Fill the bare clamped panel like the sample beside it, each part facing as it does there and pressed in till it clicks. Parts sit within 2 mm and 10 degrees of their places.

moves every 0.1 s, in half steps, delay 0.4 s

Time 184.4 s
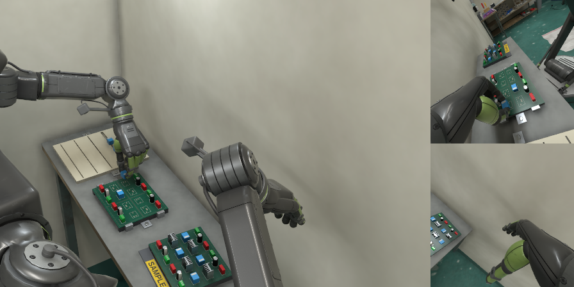C536 R530656405500600500573500568096t515488623i521606624m504606625r487607622l472604602e526642321 L453720516489599492437500578006t515468624i516440625m507455563r490458556l478459551e382652508

hold
hold
hold
hold
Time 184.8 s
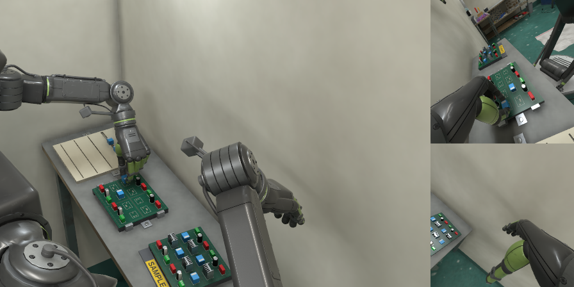C536 R530656405500600500573500568096t515488623i521606624m504606625r487607622l472604602e526642321 L453722516489599492441500581006t515468624i516440625m507455563r490458556l478459551e385654507

L496498500
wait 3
L498502499
L500506500
hold
L499502497
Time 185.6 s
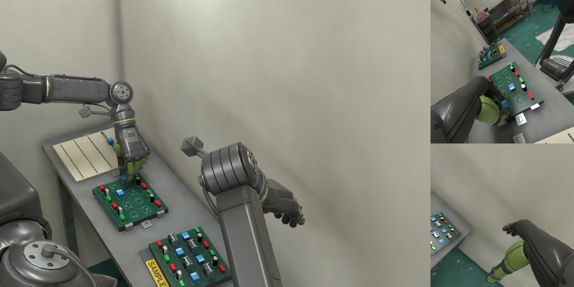C536 R530656405500600500573500568096t515488623i521606624m504606625r487607622l472604602e526642321 L453722516489599492441500581006t515468624i516440625m507455563r490458556l478459551e385654507

hold
L497498496
L500498500
hold
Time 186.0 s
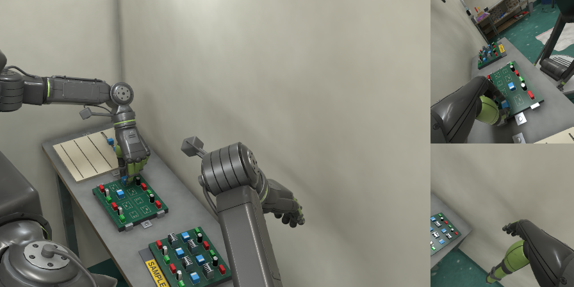C536 R530656405500600500573500568096t515488623i521606624m504606625r487607622l472604602e526642321 L453724516489599492441500581006t515468624i516440625m507455563r490458556l478459551e385655507

L499498502
L496498500t503484494i503515495m500500499r500499500
L496498498
L499500497
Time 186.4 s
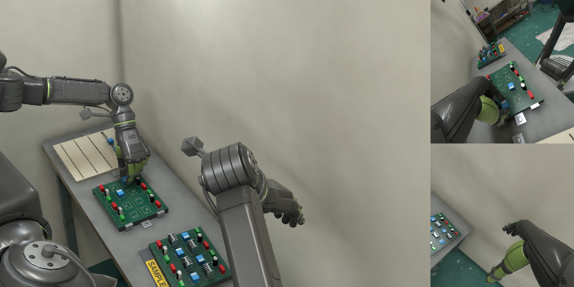C536 R530656405500600500573500568096t515488623i521606624m504606625r487607622l472604602e526642321 L453724516489599492441500581006t515468624i516440625m507455563r490458556l478459551e385655507

hold
hold
hold
L496510498t504474489i504527488m500500501
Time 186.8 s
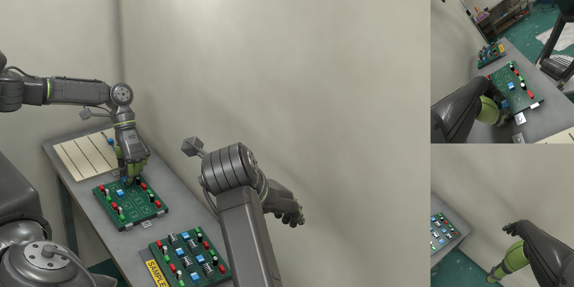C536 R530656405500600500573500568096t515488623i521606624m504606625r487607622l472604602e526642321 L453724516489599492441500581005t516467623i517439625m507455562r490457556l478459551e385655507

L496524498t506460479i508539477r500500501
L496532498t506458476i508541474
L495540497i509541473r499500500
L493540496
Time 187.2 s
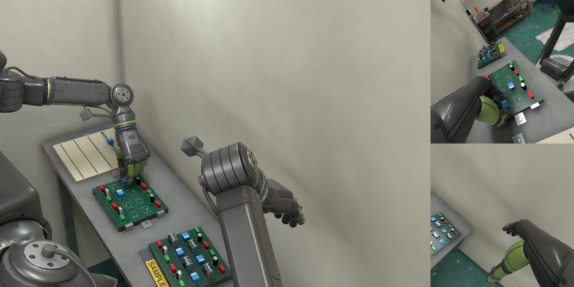C536 R530656405500600500573500568096t515488623i521606624m504606625r487607622l472604602e526642321 L453724516489599492441500581005t516467623i517439625m507455562r490457556l478459551e385655507

L493538496i509541474r500500499
hold
L494536494
L496522495
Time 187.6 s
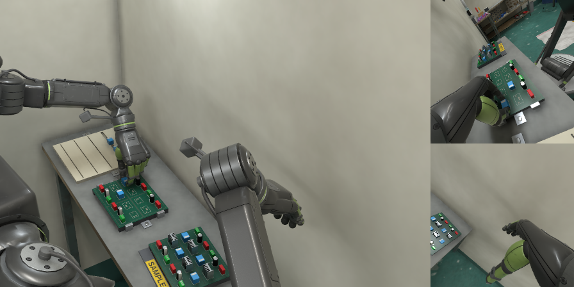C536 R530656404500600500573500568096t515488623i521606624m504606625r487607622l472604602e526642321 L453726516490599492441500580004t517467623i516441624m507455563r490457557l478459551e387656506

L495508497
L496500498
L497494496
L497492496
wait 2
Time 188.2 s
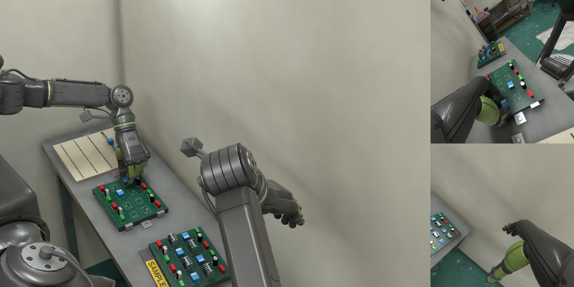C536 R530656405500600500573500568096t515488623i521606624m504606625r487607622l472604602e526642321 L453725516489599493441500581004t517467623i516440624m507455563r490457556l478459551e386656506

hold
L499494497t504467485i507533483
Lt501488496i502512496
Lt500501500i500499500
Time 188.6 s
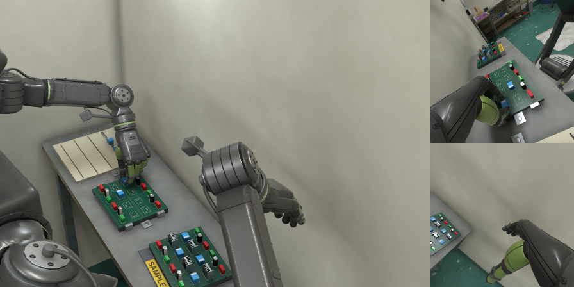C536 R530656405500600500573500568096t515488623i521606624m504606625r487607622l472604602e526642321 L453725516489599492441500581004t516467623i516440624m507455563r490457556l478459551e386656506

Lt500502500i500497500
Li500497500
hold
L498498499i500501500
L498494499t501500499
L497488501
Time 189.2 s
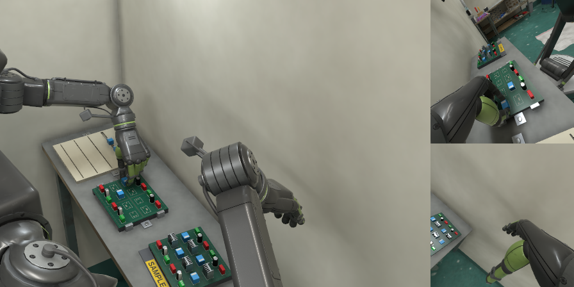C536 R530656405500600500573500568096t515488623i521606624m504606625r487607622l472604602e526642321 L453725516489599492441500581008t516470624i516438625m507455563r490457556l478459551e385656506

L495478504500496500500
L492472514500486500500t499502501i500499500m499501511r500503510l501502508
L485478533504468497500t500495500i501506499m499501509r500502508l501502507e464480508
L476490553505448496500t500487497i502514496m500500504r500500503l500501503
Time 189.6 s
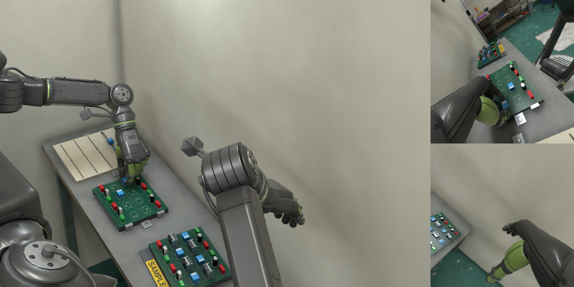C536 R530656405500600500573500568096t515488623i521606624m504606625r487607622l472604602e526642321 L453724516489599492441500581009t516470623i516437625m507455563r490457556l478459551e385655506

L467496571505432496500t499502501i499496501m500500502r500500502l500500502
L464498580505422496500m500500502r500500502
L462498584506416497500
L462500584507416499500t500503501i500497501m500500502r500500501l500500501
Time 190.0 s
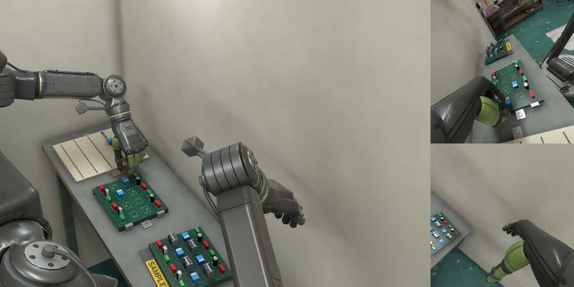C536 R530656405500600500573500568096t515488623i521606624m504606625r487607622l472604602e526642321 L451719521491599492428499569005t516468623i516440624m506457572r490460564l479461558e381652508

L464498585509416500500m500500501e454476496
L465498583509416500500e465474497
L468498576509422500500e479476500
L473500567508432502500
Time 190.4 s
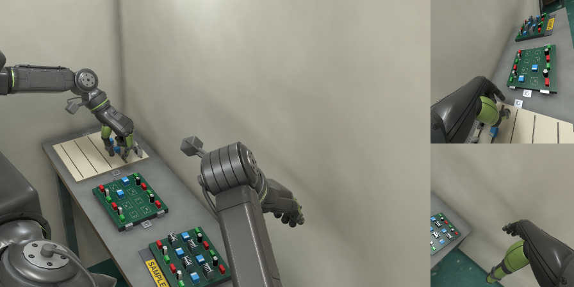C536 R530656405500600500573500568096t515488623i521606624m504606625r487607622l472604602e526642321 L443719539498600493401499517011t515472624i515435626m506456573r490459565l479461559e365650507

L480502550505450503500
L488506530504468502500
L495506513502484501500
hold
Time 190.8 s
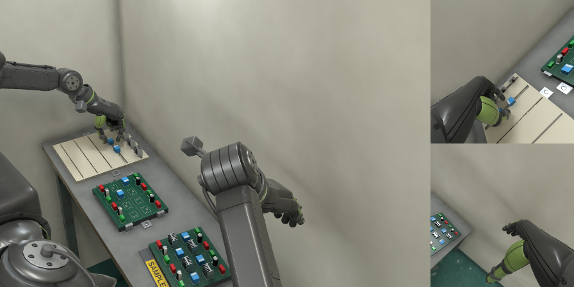C536 R530656405500600500573500568096t515488623i521606624m504606625r487607622l472604602e526642321 L436720557501600498409500458012t515472625i516434626m506457574r490460566l479461559e358645506

L498500499502498501500
hold
L499498497500500500500
hold
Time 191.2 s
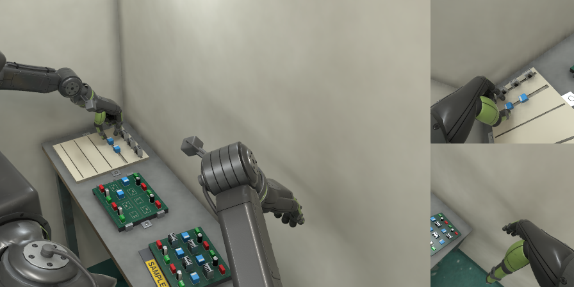C536 R530656405500600500573500568096t515488623i521606624m504606625r487607622l472604602e526642321 L434721563500600500420500440012t515472625i516434626m506456574r490460566l479461559e358644507

hold
hold
hold
L499506497500502500500
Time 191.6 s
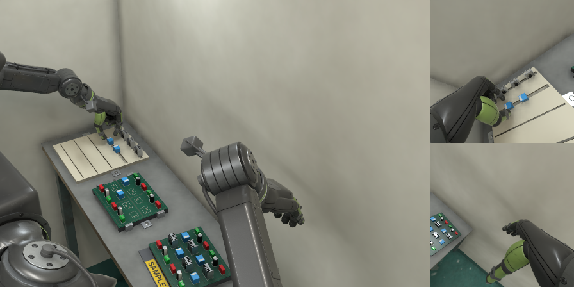C536 R530656405500600500573500568096t515488623i521606624m504606625r487607622l472604602e526642321 L433721563500600500420500440012t515472625i516434626m506456574r490460566l479461559e358644507

L501514498502504501500
L500516500
L499512497500502500500
L499506497
L499502497t500494500i500507500
L499500497500498500500
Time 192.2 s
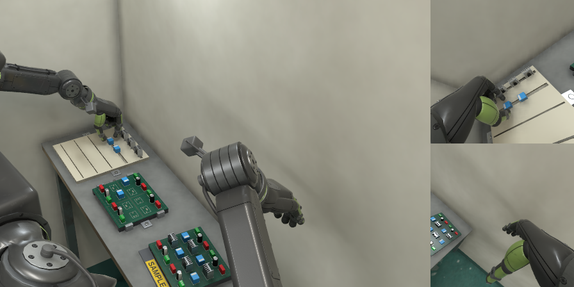C536 R530656405500600500573500568096t515488623i521606624m504606625r487607622l472604602e526642321 L433723563499600500419500441012t515472625i516434626m506456574r490460566l479461559e359645507

L499498497500496500500t500494500i500508500
Li501506500
L498498499t501493498i502509497m500500499
L498500499t501487495i502514494m500500497r500500497l500500497
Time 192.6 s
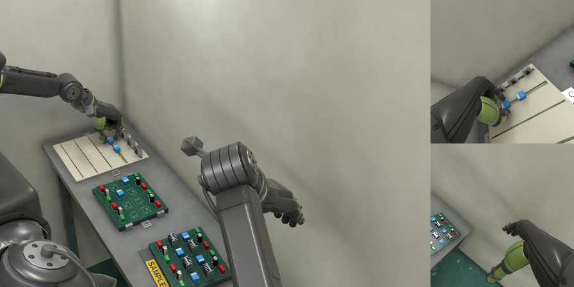C536 R530656405500600500573500568096t515488623i521606624m504606625r487607622l472604602e526642321 L433725563499600500419500442010t515471625i516436626m506456574r490460566l479461559e360646507

Lt502482493i503518492l501500497
Lm500500497r500500497
L499498497m500500497r500500497l501499498
Lm500500497l501500498
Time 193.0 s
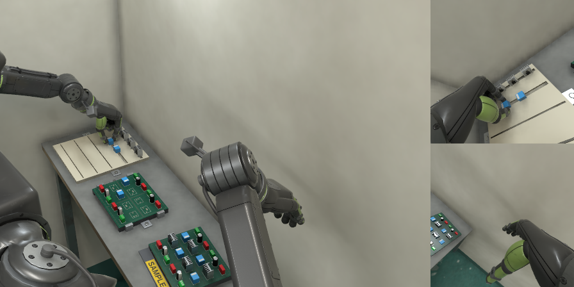C536 R530656405500600500573500568096t515488623i521606624m504606625r487607622l472604602e526642321 L433725563499600500420500440004t515467625i516441627m506456574r490460566l479461559e360646507

Lm500500497r500500497l500500498
Lm500500497r500500497l500500498
hold
Lm500500497r500499498l500499498
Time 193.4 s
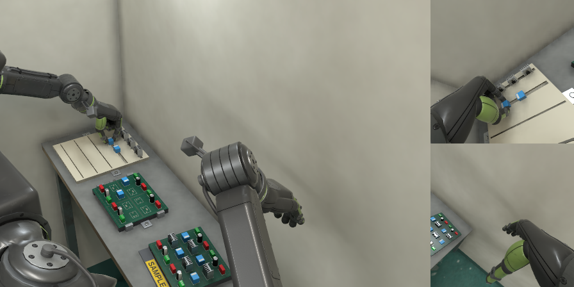C536 R530656405500600500573500568096t515488623i521606624m504606625r487607622l472604602e526642321 L433726563499600500420500440002t515466624i516442626m506456570r490460562l479460556e360646507

hold
L500498496
Lm500499498r499499499l500499499
hold
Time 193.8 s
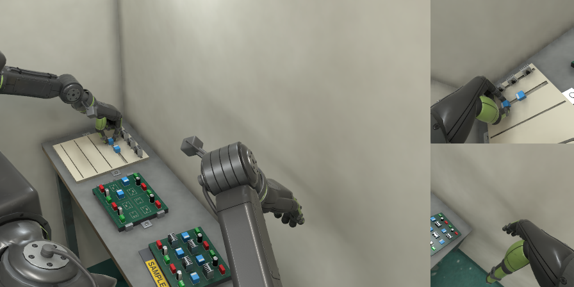C536 R530656405500600500573500568096t515488623i521606624m504606625r487607622l472604602e526642321 L433726563499600500420500440002t515466624i516442626m506456566r490460558l479460553e360646507

hold
L498492499r500499499
L499484497
L503468490
L507458479
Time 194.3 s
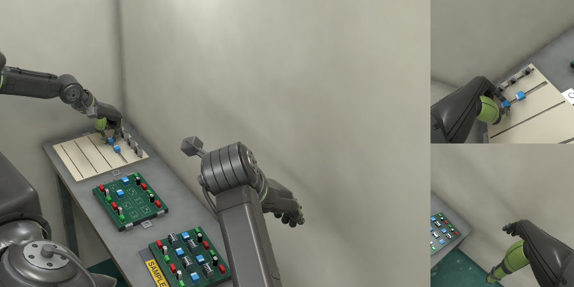C536 R530656405500600500573500568096t515488623i521606624m504606625r487607622l472604602e526642321 L434726563499600500420500440003t515466624i516442626m506455563r490458557l478459552e360646507

L516464454
L526478426
L534490403
L539496389
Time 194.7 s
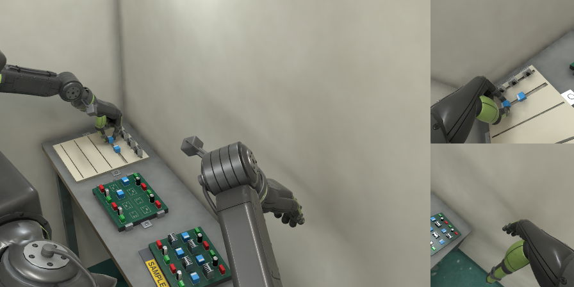C536 R530656405500600500573500568096t515488623i521606624m504606625r487607622l472604602e526642321 L434723562499600500420500440003t515466624i517442626m506455563r490458556l478459551e359645507

L542498384e506504501
L543498382e516506504
L543498382
L541500381
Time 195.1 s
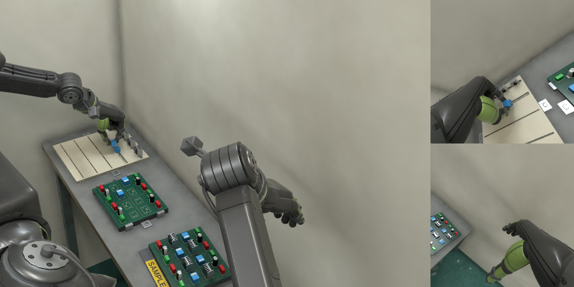C536 R530656405500600500573500568096t515488623i521606624m504606625r487607622l472604602e526642321 L439718548499600501420500441003t515466624i517442626m506455563r490458556l478459551e354643506

L543496382
L542498384
L538502391e562528503
L535504401e565528501
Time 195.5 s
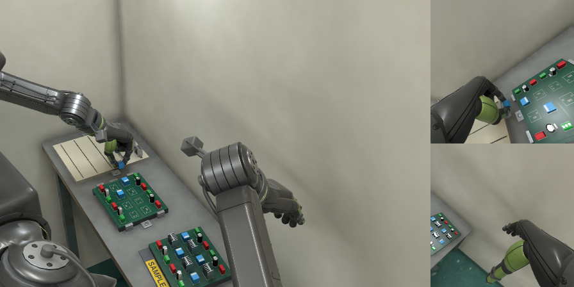C536 R530656405500600500573500568096t515488623i521606624m504606625r487607622l472604602e526642321 L449718522499600500420500441003t515466624i517442626m506455563r490458556l478459551e357645506

L525512427e552530496
L514520453e535526494
L505514478
L499510493
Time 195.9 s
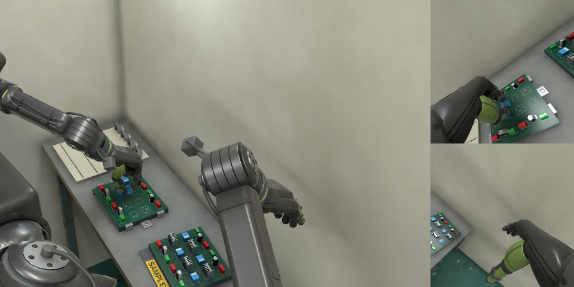C536 R530656405500600500573500568096t515488623i521606624m504606625r487607622l472604602e526642321 L458718498499600500420500440003t515466624i517442626m506455563r490458556l478459551e368651507

L498504499
hold
hold
hold
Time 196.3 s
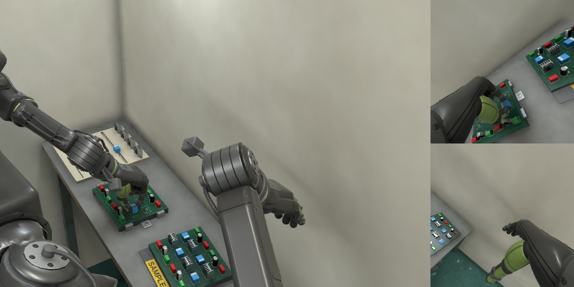C536 R530656405500600500573500568096t515488623i521606624m504606625r487607622l472604602e526642321 L463721486499600500420499440003t515466624i517442626m506455563r490458556l478459551e376656506

Lt503484495
L497498501
hold
L497498501
hold
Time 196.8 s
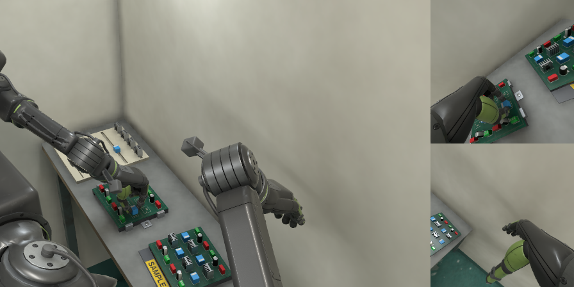C536 R530656405500600500573500568096t515488623i521606624m504606625r487607622l472604602e526642321 L463722486499600500420499441003t515466624i517442626m506455563r490458556l478459551e376657506

hold
L499502502
L499506502500502500500
L498506499
hold
L499500497
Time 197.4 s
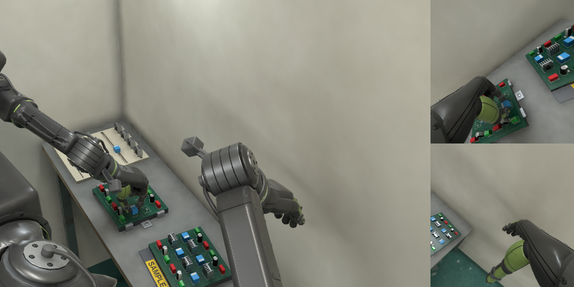C536 R530656405500600500573500568096t515488623i521606624m504606625r487607622l472604602e526642321 L462722486499600500420499441003t516466624i517442626m506455563r490458556l478459551e376656506

hold
L497500501
L496498503
L496498500
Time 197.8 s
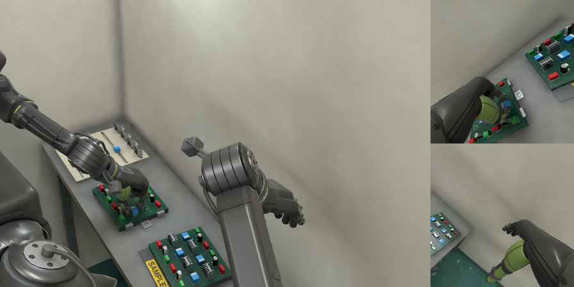C536 R530656405500600500573500568096t515488623i521606624m504606625r487607622l472604602e526642321 L463723487499600500419499441003t516466624i517442626m506455563r490458556l478459551e376657506

L497498496
hold
L498500499
hold
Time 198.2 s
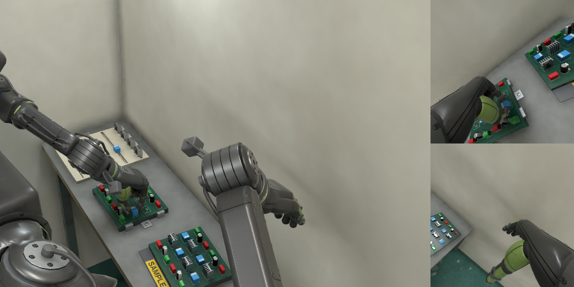C536 R530656405500600500573500568096t515488623i521606624m504606625r487607622l472604602e526642321 L462724487499600500419499441003t516466624i517442626m506455563r490458556l478459551e376657506

hold
hold
L498512499t504472488i505528486m500500501
L498524499t506459477i509540474r500500501
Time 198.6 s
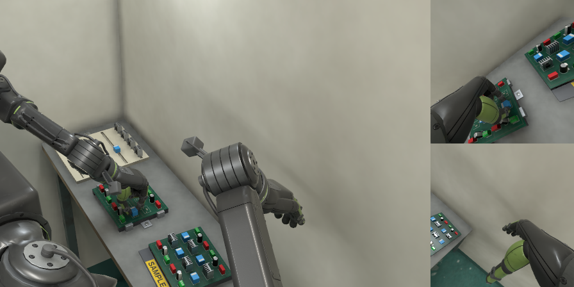C536 R530656405500600500573500568096t515488623i521606624m504606625r487607622l472604602e526642321 L462724486499600500419499441003t516466624i517442626m506455563r490458556l478459551e376657506

L498530499t507456474i510542472r500499500
L496538500t506456474i510542471m500500499
L496538500499500502500
hold
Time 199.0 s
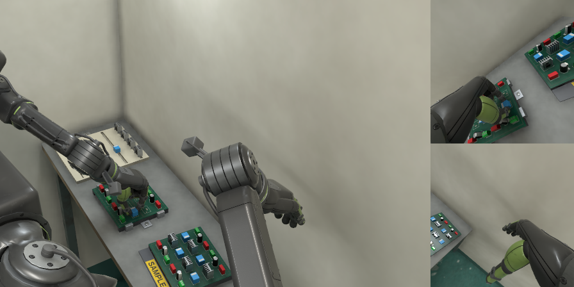C536 R530656405500600500573500568096t515488623i521606624m504606625r487607622l472604602e526642321 L463725486499600500419499441003t516466624i516443625m507455563r490458556l478459551e376658506

hold
L496534503
L496520503
L496506503
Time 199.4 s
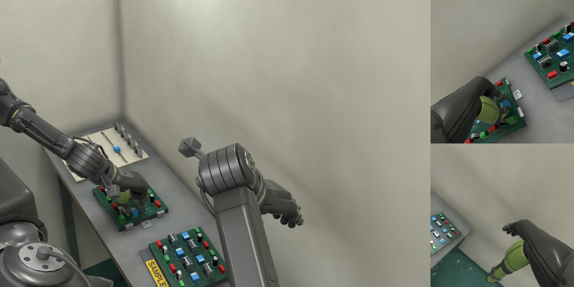C536 R529656404500600500573500568096t515488623i521606624m504606625r487607622l472604602e526642321 L463725486501600501419502441002t515466624i516443625m507455563r490457556l478458551e376659505

L499498502
L499490502
hold
L499490502
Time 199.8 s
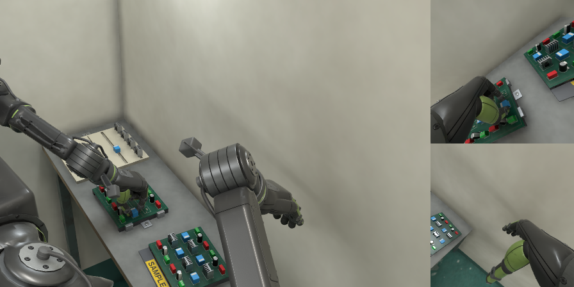C536 R530656404500600500573500568096t515488623i521606624m504606625r487607622l472604602e526642321 L462725486501600501419501442001t515465623i516442625m507455563r490457556l478458551e376659505

hold
hold
Lt504466483i507534481
Lt501488496i502513496
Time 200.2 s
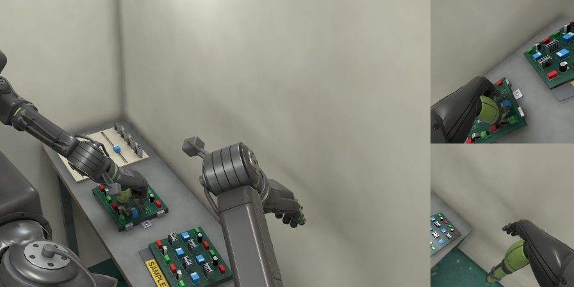C536 R530657405500600500573500568096t515488623i521606624m504606625r487607622l472604602e526642321 L462725486499600500419499442002t516465624i516442625m507455563r490457556l478458551e376658506

Lt500501500i500499500
Lt500503500i500497500
Lt500503499i500496499
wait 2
L498494499t500501500m500501503r500501502l500501501e503492504
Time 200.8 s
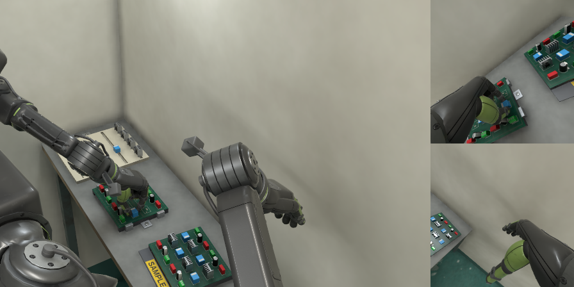C536 R530656405500600500573500568096t515488623i521606624m504606625r487607622l472604602e526642321 L463725486499600500419500441004t516467624i516441626m507455563r490457556l478458551e376658506

L497488501t499501501i499499501m500500504r500502504l501503503e503490504
L493480510498492499500t499500501m500503506r500503505l500502505e495488504
L487476525498482499500m500501507r500501506
L481482553498464499500m500500504l500500502
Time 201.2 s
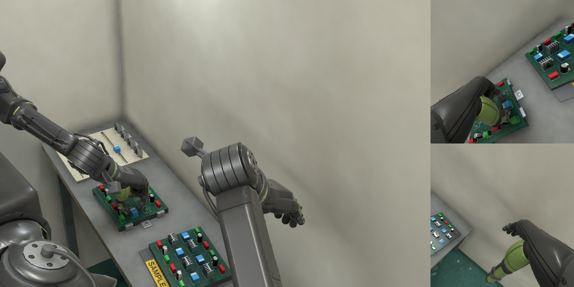C536 R530656405500600500573500568096t515488623i521606624m504606625r487607622l472604602e526642321 L462724487499600500419500441009t516470623i516438625m507455563r490457556l478458551e376658506

L472492578497446496500m500499504r500500503l501500502
L462500600496432495500r500500502
L460500613497426494500t500503500i500496500l500500502e482494500
L460498617499424493500m499499502r500500501l500500502e491494500
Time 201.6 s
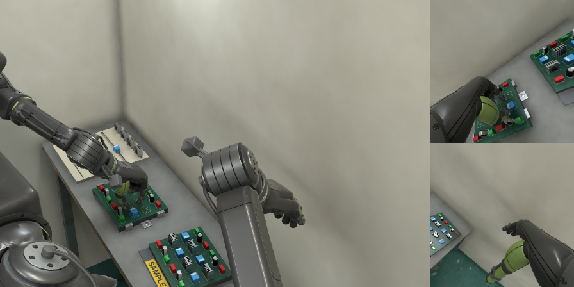C536 R530656405500600500573500568096t515488623i521606624m504606625r487607622l472604602e526642321 L461720489500600499423500436009t515470624i515436626m507458569r490460562l478461556e374655507

L459498614499422493500t500503500i500497500
L458500612499422493500m500500501
L460500613501424494500
L463498607503426495500e530502503
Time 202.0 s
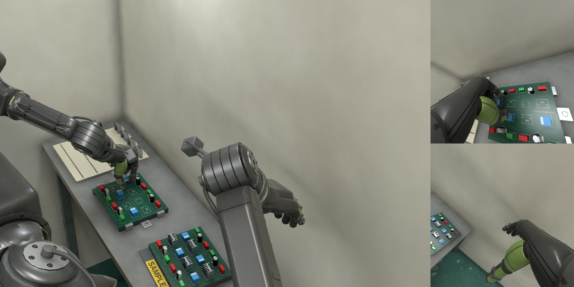C536 R530656405500600500573500568096t515488623i521606624m504606625r487607622l472604602e526642321 L454719510504600497461499408010t515471624i515436626m507457573r490459565l479461558e370654506

L466500597502432496500
L475502573504450497500
L483506545504466497500
L490506522503482499500
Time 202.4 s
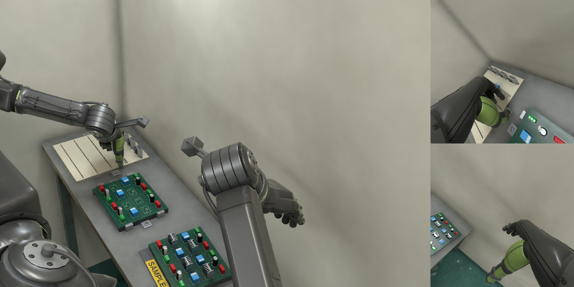C536 R530656405500600500573500568096t515488623i521606624m504606625r487607622l472604602e526642321 L446719535511599501518499402014t515473624i515433626m506456575r490459566l479461559e370655506

L496504507
hold
hold
hold
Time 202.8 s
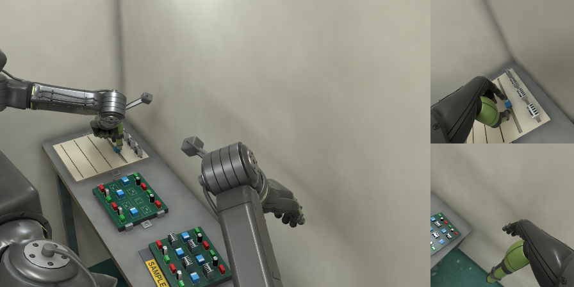C536 R530656405500600500573500568096t515488623i521606624m504606625r487607622l472604602e526642321 L440720552512599507555499417014t515474624i515433626m507456575r490459566l479461559e377656506

hold
hold
L499498497
hold
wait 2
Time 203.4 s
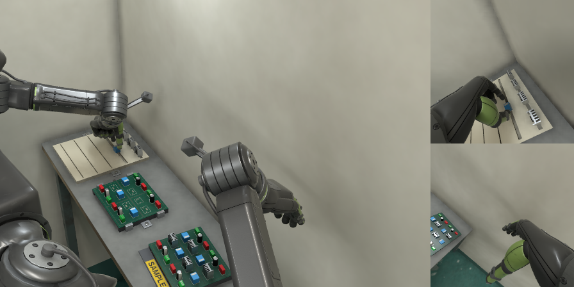C536 R530656405500600500573500568096t515488623i521606624m504606625r487607622l472604602e526642321 L440721553511599508557500418014t515474624i515433626m507456575r490459566l479461559e378657506

L498508499
L498516499501502498500
L498516499
L498510499
L498506499
L498504499t500495500i500506500
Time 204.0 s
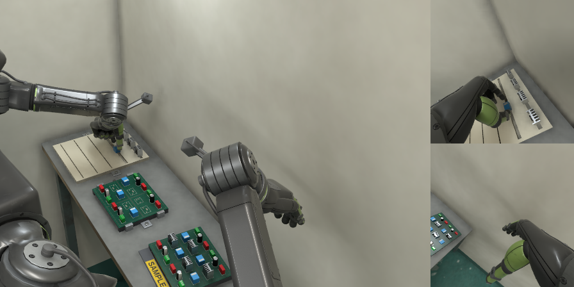C536 R530656405500600500573500568096t515488623i521606624m504606625r487607622l472604602e526642321 L440723553512599508557500418014t515474624i515433626m507456575r490459566l479461559e378657506

L498500499500498500500
L499498497498496499500i500506500
L499498497t500496500i501506500
L498500499500498500500t501497499i501505498
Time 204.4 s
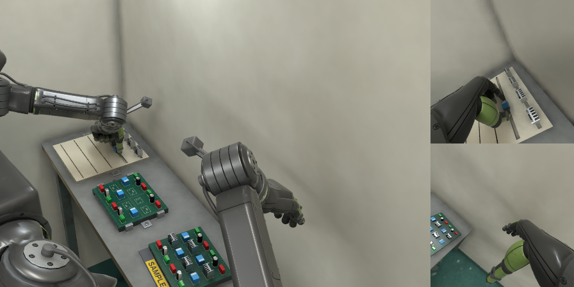C536 R530656405500600500573500568096t515488623i521606624m504606625r487607622l472604602e526642321 L440725553512599508556500417014t515473624i515433626m507456575r490459566l479461559e378658506

Lt501491497i502511496m500500497r500500498l500500498
Lt502484495i503515494r500500497l501500497
Lt501483494i502515494m500500497
Li502516495m500500497r500500497l501499497
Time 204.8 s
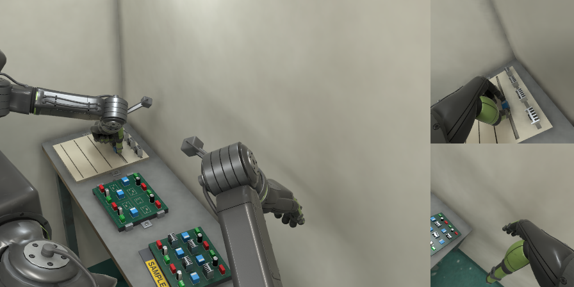C536 R530656405500600500573500568096t515488623i521606624m504606625r487607622l472604602e526642321 L440726553512599507558499419007t515470625i516439626m507457575r490459566l479461559e378659505

Lm500500497r500500497
Lt502484495i503516494m500500497r500500497l500500498
Lm500500497r500500497l500500498
L498494499
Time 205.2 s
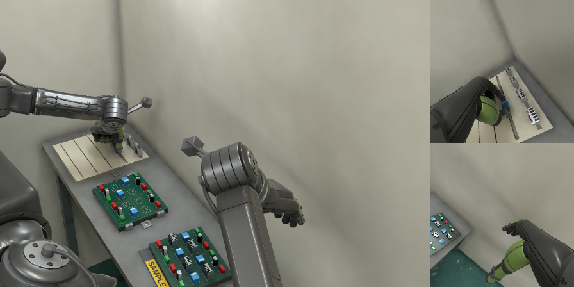C536 R530656405500600500573500568096t515488623i521606624m504606625r487607622l472604602e526642321 L440726553512599508558499419005t515469624i516440625m507456571r490460563l479461557e378659505

L499484497m500500497r500499497l500499498
L500466496500506500500
L502454492500514500500m500500497
L506454480500532500500m500499498r499499499l500499499e468472508
